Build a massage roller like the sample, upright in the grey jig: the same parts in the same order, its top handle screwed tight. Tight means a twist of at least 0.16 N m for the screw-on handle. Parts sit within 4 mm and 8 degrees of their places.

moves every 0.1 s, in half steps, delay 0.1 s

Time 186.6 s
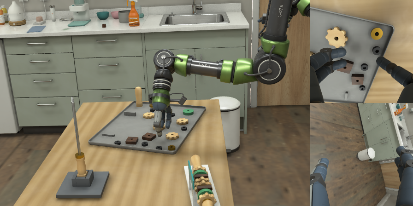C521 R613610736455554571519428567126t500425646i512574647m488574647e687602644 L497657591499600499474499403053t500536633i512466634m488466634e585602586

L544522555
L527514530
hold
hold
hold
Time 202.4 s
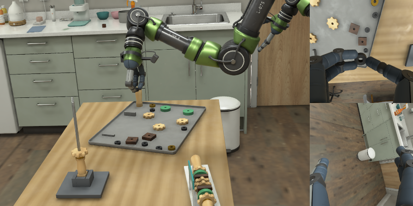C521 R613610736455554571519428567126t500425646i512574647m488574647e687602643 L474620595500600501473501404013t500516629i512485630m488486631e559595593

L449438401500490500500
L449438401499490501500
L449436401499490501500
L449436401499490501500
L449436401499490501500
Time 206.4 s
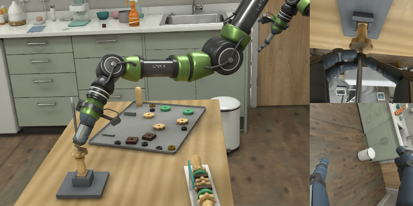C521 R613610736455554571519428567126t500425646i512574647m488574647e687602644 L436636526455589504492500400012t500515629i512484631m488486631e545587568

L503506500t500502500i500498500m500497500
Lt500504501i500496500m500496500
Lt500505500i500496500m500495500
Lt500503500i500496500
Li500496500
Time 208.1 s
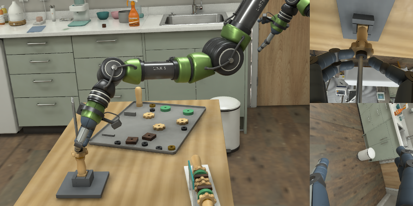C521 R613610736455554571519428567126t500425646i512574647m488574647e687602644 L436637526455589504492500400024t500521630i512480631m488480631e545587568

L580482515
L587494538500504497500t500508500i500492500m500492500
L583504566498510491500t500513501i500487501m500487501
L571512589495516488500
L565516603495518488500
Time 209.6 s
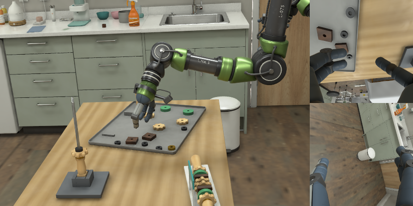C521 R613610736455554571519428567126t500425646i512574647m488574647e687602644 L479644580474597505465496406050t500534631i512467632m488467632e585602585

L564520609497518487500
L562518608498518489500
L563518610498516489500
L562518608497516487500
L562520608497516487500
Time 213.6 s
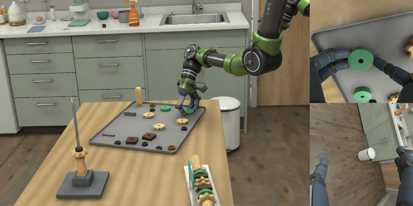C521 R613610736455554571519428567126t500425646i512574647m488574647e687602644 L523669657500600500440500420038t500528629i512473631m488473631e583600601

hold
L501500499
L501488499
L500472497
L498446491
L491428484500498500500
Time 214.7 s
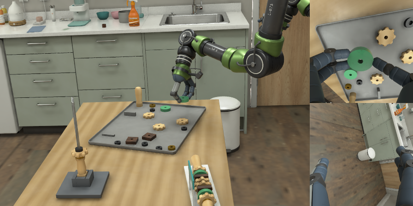C521 R613610736455554571519428567126t500425646i512574647m488574647e687602643 L516651647500600501443501418037t500527628i512473631m488473630e583601597

L434442398499486501500
L434442398499486501500
L434440398499486501500
L435440397499486501500
L435440397497486500500
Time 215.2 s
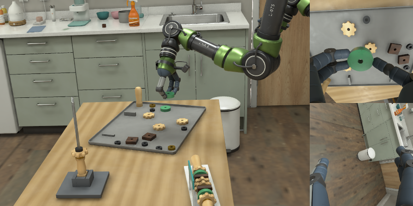C521 R613610736455554571519428567126t500425646i512574647m488574647e687602644 L501638625500600501453501412037t500527628i512473631m488473630e580601594

L435440397497486500500
L434440398499486501500
L437442399500486500500
L437442399500486500500
L437440399499486501500
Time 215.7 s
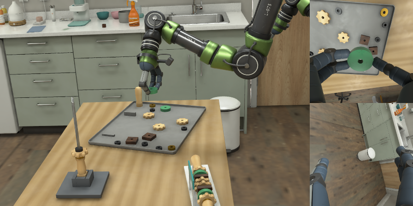C521 R613610736455554571519428567126t500425646i512574647m488574647e687602644 L487625603500600501463501407037t500527628i512473631m488473630e570599593

L435440397499486501500
L435440397499486501500
L437440399499486501500
L437440399499486501500
L437440399499486501500
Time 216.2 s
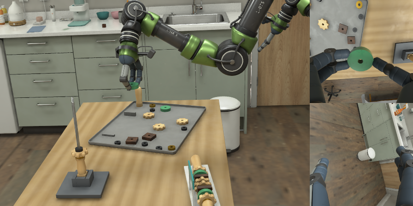C521 R613610736455554571519428567126t500425646i512574647m488574647e687602644 L472612580500600501473501404037t500527628i512473631m488473630e554593588

L437440399499486501500
L437440399499486501500
L437442399499482501500
L435444397499482501500
L434454396500484500500
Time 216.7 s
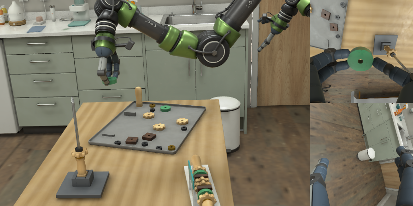C521 R613610736455554571519428567126t500425646i512574647m488574647e687602643 L457600558500600500484500401037t500527628i512473631m488473630e537583580

L433466394
L433482391
L437496396
L448506415t500495499i500505498m500505498
L464508438
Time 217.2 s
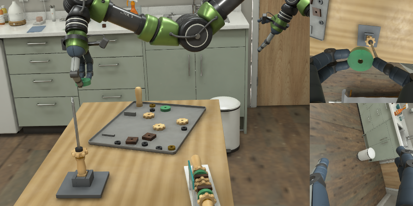C521 R613610736455554571519428567126t500425646i512574647m488574647e687602643 L441594535502600501491501400037t500527628i512473631m488473630e522566568

L481506466498500504500
hold
hold
hold
hold
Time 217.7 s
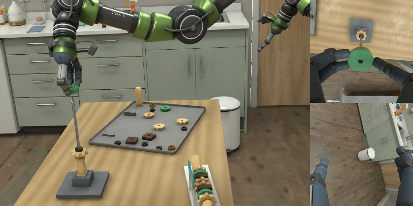C521 R613610736455554571519428567126t500425646i512574647m488574647e687602644 L436595526500600500491500400037t500527629i512474630m488474630e519561564

hold
hold
hold
L506496500
hold
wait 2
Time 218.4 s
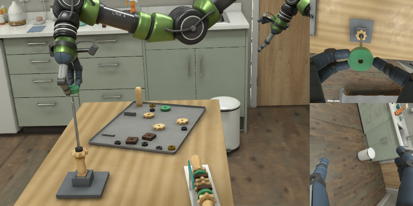C521 R613610736455554571519428567126t500425646i512574647m488574647e687602644 L436595526500600500491500400037t500527629i512474630m488474630e519561565

L503508500
L503520500
L503530500
L503532500
L503530500
L506530500
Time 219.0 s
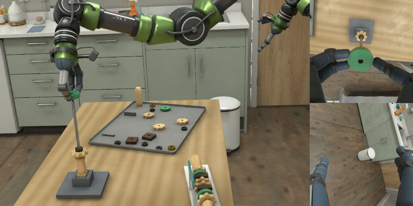C521 R613610736455554571519428567126t500425646i512574647m488574647e687602644 L436600527500600500491500400037t500527629i512474630m488474630e520562565

L504530499500500506500
L504530499501500513500
L504536499501500523500
L504542499502500533500
L506548500503500540500
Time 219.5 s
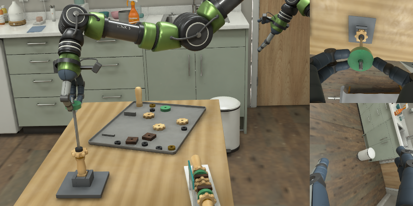C521 R613610736455554571519428567126t500425646i512574647m488574647e687602644 L436607526494600500491500400037t500527629i512474630m488474630e524567565

L507550499504500544500
L506556500504500544500
L506566500505500541500
L506580500504500531500
L506590500503500521500
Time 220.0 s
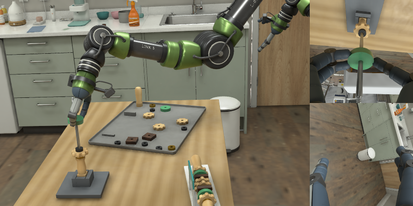C521 R613610736455554571519428567126t500425646i512574647m488574647e687602644 L436619527464593503491500400036t500527629i512474629m488474630e539583567

L504584502
L503568500t500495498i500503500m500504499
L503542500t500498500i500501500m500501500
L503522500t500501500i500499500m500499500
Lt500502500i500498500m500498500
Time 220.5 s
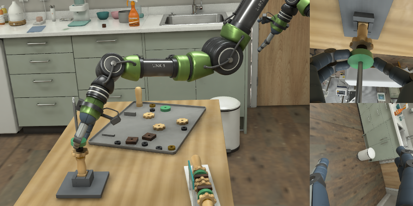C521 R613610736455554571519428567126t500425646i512574647m488574647e687602644 L436635527455589504491501400037t500528629i512474629m488473631e545587568

Lt500503500i500497500m500497500
Lt500504500i500496501m500496500
Lt500504501i500496502m500496501
Li500497502
Lt500502501i500498501
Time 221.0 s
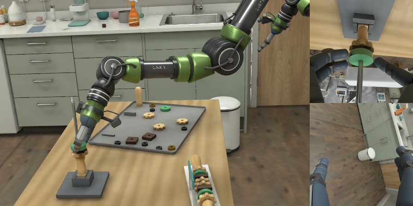C521 R613610736455554571519428567126t500425646i512574647m488574647e687602644 L436637527455589504491500400046t500532630i512469631m488469631e545587568

hold
L514490498
L534480496
L559480503
L581490519
L579502532497508497500t500491499i500508499m500508499
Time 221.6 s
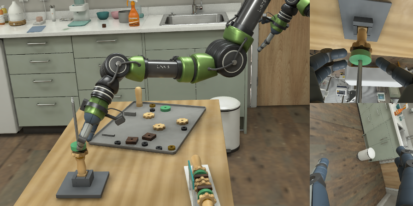C521 R613610736455554571519428567126t500425646i512574647m488574647e687602644 L442634527455589504491500400049t500534630i512468632m488467632e552592570

L559508533493522493500t500488499i500512499m500512499
L538512536491534490500
L527518543491540487500
L528524553490542485500t500498499i500501499m500501499
L530526561490544485500t500496498i500503499m500503499
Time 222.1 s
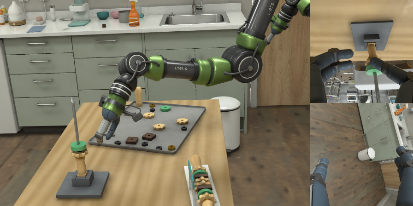C521 R613610736455554571519428567126t500425646i512574647m488574647e687602644 L452636534461592507475496403027t500523630i512479631m488478631e560596573

L534526566488544487500t500499500i500501500m500501500
L536524567488544487500t500497499i500502499m500503499
L536526567488542487500t500501501i500500501m500500501
L533528567490542485500
L533528567490542485500
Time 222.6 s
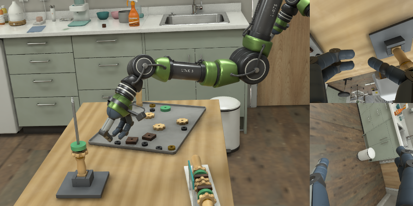C521 R613610736455554571519428567126t500425646i512574647m488574647e687602644 L459643548475596509444493418022t500520629i512481630m488481630e567599577

L533528567491542487500
L534526566491542487500
L533526564490544485500
L531524558488544487500
L525522552488542487500
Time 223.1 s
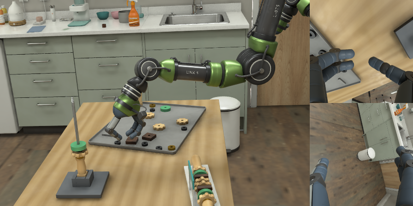C521 R613610736455554571519428567126t500425646i512574647m488574647e687602644 L467649563488599507420494441024t500521629i512480631m488480631e573600581

L525520550491540487500
L525520550491538487500
L532526563494530490500
L542534580
L545536586
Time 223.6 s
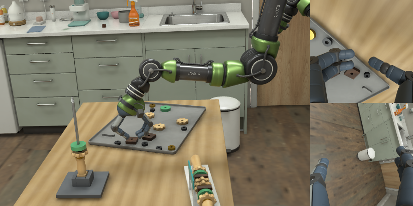C521 R613610736455554571519428567126t500425646i512574647m488574647e687602644 L473655577500600500405500469024t500521629i512480631m488480631e577601584

L540530575500502500500
L528520550
L515510526
hold
hold
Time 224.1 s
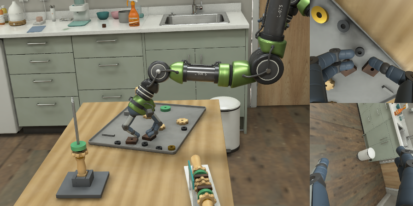C521 R613610736455554571519428567126t500425646i512574647m488574647e687602644 L480661589500600499405500470024t500521629i512480631m488480631e582602585

hold
hold
L501516499
L503532500
L504542499
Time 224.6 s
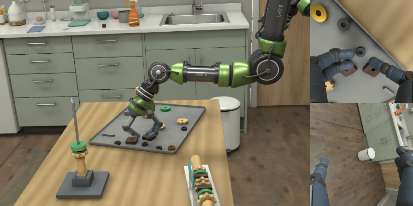C521 R613610736455554571519428567126t500425646i512574647m488574647e687602644 L480663589500600500405500470024t500521629i512480631m488480631e582602585

L504540499t500496500i500505500m500505500
L501528499t500495500
L501514499t500495500i500505500m500506500
L501504499t500495500i500505500m500506500
L504504499t500501500i500505499m500501499
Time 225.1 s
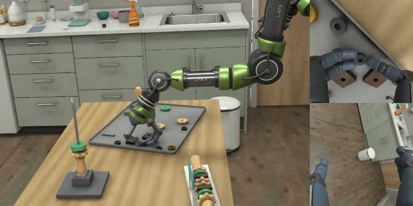C521 R613610736455554571519428567126t500425646i512574647m488574647e687602644 L480669589500600500405500470015t500517629i512485631m488485631e582602585

Lt500499499i500501499m500502498
Lt500498498i500501498
Lt500497499
hold
Li500501500
L504500499
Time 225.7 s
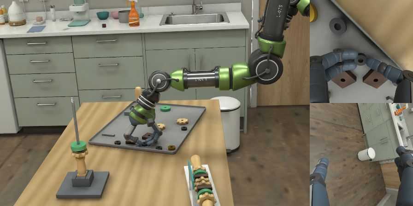C521 R613610736455554571519428567126t500425646i512574647m488574647e687602644 L480669589500600500405500470014t500516628i512485630m488485630e582602585

L503490500
L503474500
L500450497
L498432491
L490416480500498500500
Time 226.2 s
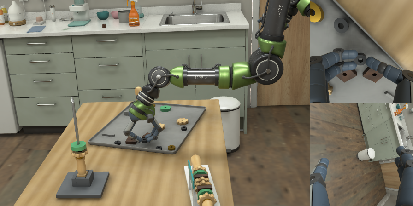C521 R613610736455554571519428567126t500425646i512574647m488574647e687602644 L480664589500600500405500470014t500516629i512485631m488485631e582602585

L482408471500492500500
L478416466500478500500
L477428465500466500500
L473430457501458499500
L466422447500456500500
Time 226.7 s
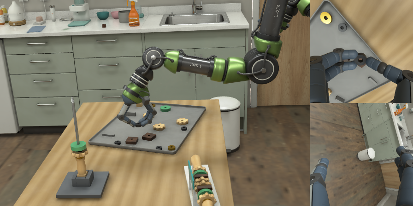C521 R613610736455554571519428567126t500425646i512574647m488574647e687602644 L475647583500600500410500457014t500516629i512485631m488485631e578601585

L462414440500454500500
L460410437500454500500
L460408437500454500500
L460408437499456499500
L460408437499456499500
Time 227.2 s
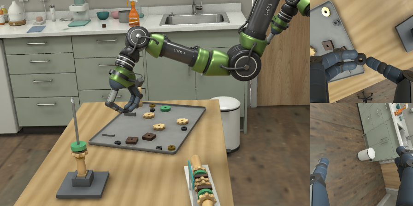C521 R613610736455554571519428567126t500425646i512574647m488574647e687602644 L466628570500600501430500429014t500516629i512485631m488485631e563597584

L458406438499456499500
L460406437500454500500
L460406437500454500500
L460408437500456500500
L462412440499456501500
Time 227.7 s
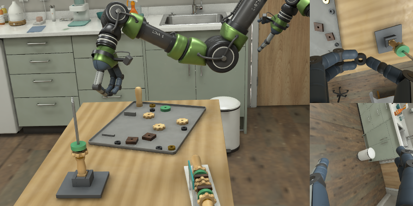C521 R613610736455554571519428567126t500425646i512574647m488574647e687602644 L456606554500600501461501408014t500516629i512485631m488485631e541586578

L466426444497456500500
L469442450497456500500
L465452443500466500500
L457458431500476500500
L447470416500486500500
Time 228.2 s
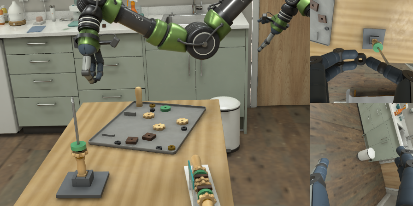C521 R613610736455554571519428567126t500425646i512574647m488574647e687602643 L448594543500600500488500401014t500516629i512485631m488485631e529575574

L443484412
L451498423
L465504443
L482504468
hold
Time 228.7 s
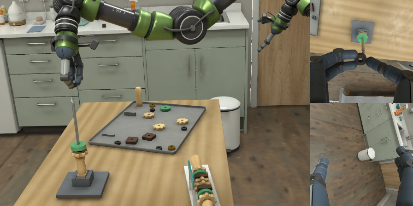C521 R613610736455554571519428567126t500425646i512574647m488574647e687602643 L437592527501600500492500400014t500516629i512485631m488485631e519561565

hold
hold
hold
L501516499
L503532500
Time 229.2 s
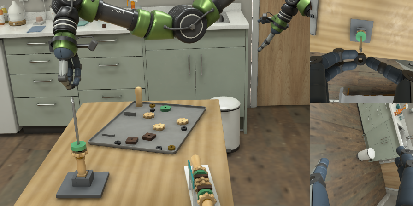C521 R613610736455554571519428567126t500425646i512574647m488574647e687602644 L436592526500600500492500400014t500516629i512485631m488485631e518560564

L503540500
L504536502
L503530500
L503530500500500503500
L504528499501500504500i500502499m500502500
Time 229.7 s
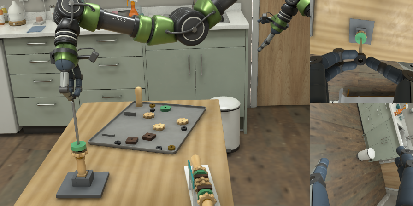C521 R613610736455554571519428567126t500425646i512574647m488574647e687602644 L436601526500600500492500400014t500516629i512485631m488485631e520562565

L506530500501500507500
L504534499502500517500
L506540500501500528500
L506546498501500537500
L507552499502500541500
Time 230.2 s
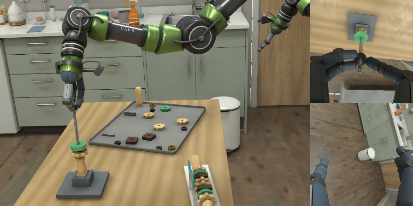C521 R613610736455554571519428567126t500425646i512574647m488574647e687602644 L436610526485599501492500400014t500516629i512485631m488485631e528572566

L507556499503500543500
L506560500504500544500
L506568500503500537500
L506576500502500530500
L503572500i500502499m500502499
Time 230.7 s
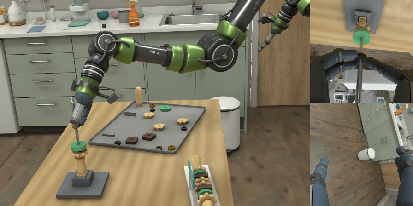C521 R613610736455554571519428567126t500425646i512574647m488574647e687602644 L436622526459591503492500400013t500516628i512486630m488485631e540584567

L503562500t500499500
L503538500i500501500m500501500
L503518500t500501500i500499500m500499500
L503504500t500502500i500497500m500497500
Lt500504500i500496500m500496500
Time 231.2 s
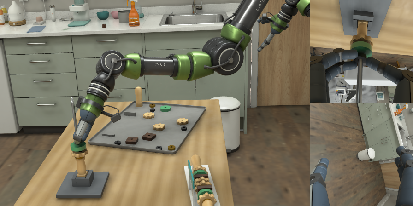C521 R613610736455554571519428567126t500425646i512574647m488574647e687602644 L436633526455589503492500400014t500516629i512485630m488485631e545587568

Li500496500m500495500
Lt500503500i500497500
Li500498500m500498499
L507496499
L524486497
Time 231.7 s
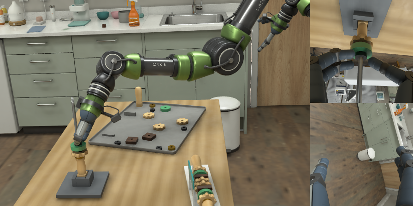C521 R613610736455554571519428567126t500425646i512574647m488574647e687602644 L436633526455589503492500400023t500520629i512481630m488480631e545587568

L545478500t500505501i500495500m500496500
L569484514t500512501i500488500m500488500
L580500536500502497500
L573520567499504487500i500492500
L554536591497506476500t500503500
